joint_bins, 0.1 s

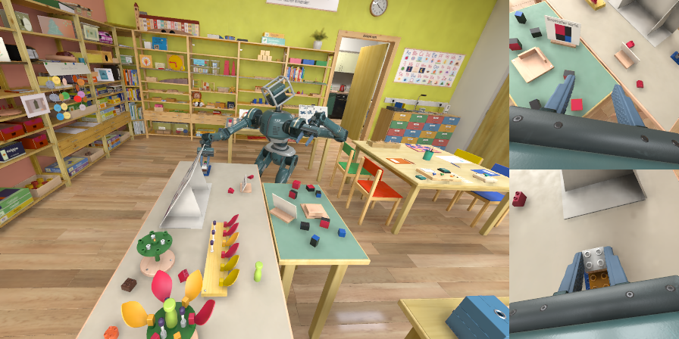R joints 63 19 -43 56 -118 60 -21, 715 -126 67, 55 46 -70, 64 -77 0, 30. L joints 76 99 -43 121 -84 70 17, 413 410 303, 74 -11 -66, -16 -99 -1, 56. Torso joints 243. Base. Camera 1610 866 695, -75 -49 -44, -58 81 9

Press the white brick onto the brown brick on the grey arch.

129 129 128 130 128 129 129 1 128 129 128 128 128 128 128 130 128 128 128 128
